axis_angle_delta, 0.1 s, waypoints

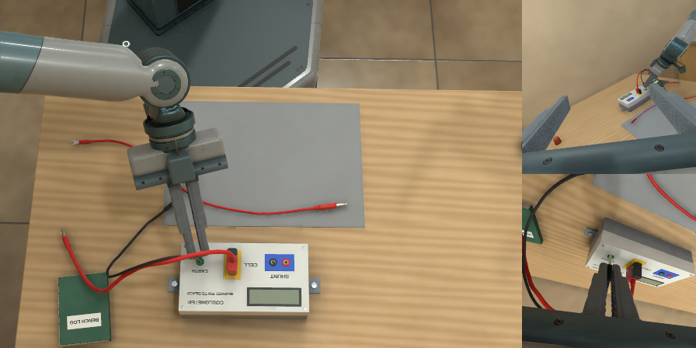R 604 -470 868, 64 -30 -71, 40 92 -2, 8. L 558 79 1102, 37 -92 -7, -92 -36 -16, 128. Camera 912 -635 1997, -28 25 -93, 63 77 2

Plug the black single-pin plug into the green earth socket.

right position: -0.1 0.0 -1.7; rotation: 0.55 0.83 0.04 1.7; gripper: 0.0
left position: 0.1 -0.1 0.0
